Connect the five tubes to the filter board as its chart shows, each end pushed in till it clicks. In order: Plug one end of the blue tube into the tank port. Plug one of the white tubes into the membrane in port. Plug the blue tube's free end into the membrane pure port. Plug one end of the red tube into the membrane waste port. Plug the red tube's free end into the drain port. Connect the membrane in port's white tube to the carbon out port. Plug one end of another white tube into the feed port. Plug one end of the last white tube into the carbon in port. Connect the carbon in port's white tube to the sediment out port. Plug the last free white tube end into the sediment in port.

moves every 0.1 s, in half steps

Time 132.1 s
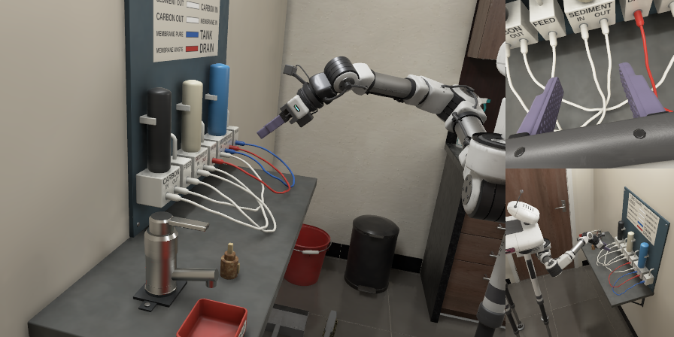C518 R510561507429568519526500597060e636536523

hold
hold
hold
hold
hold
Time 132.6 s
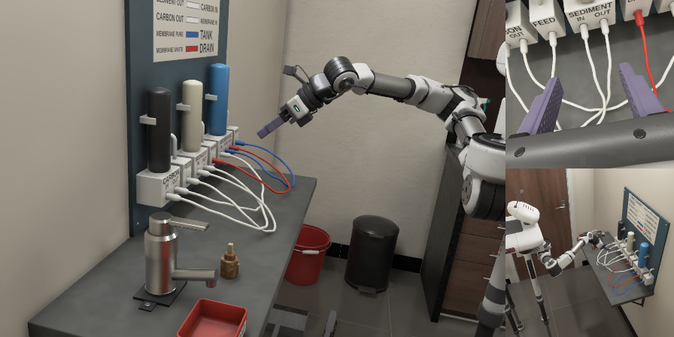C518 R509561507429568519526500597060e636536523

hold
hold
hold
hold
hold
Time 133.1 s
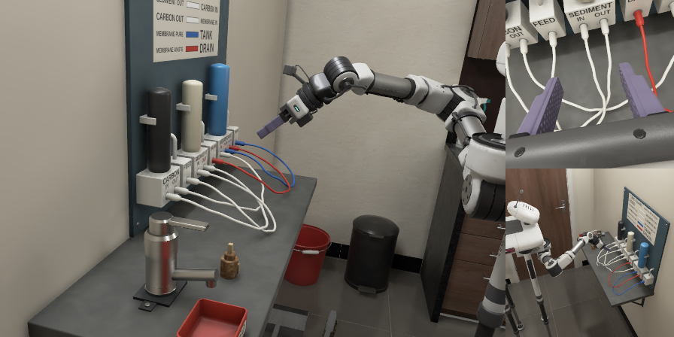C518 R509561507429568519526500597060e636536523

done
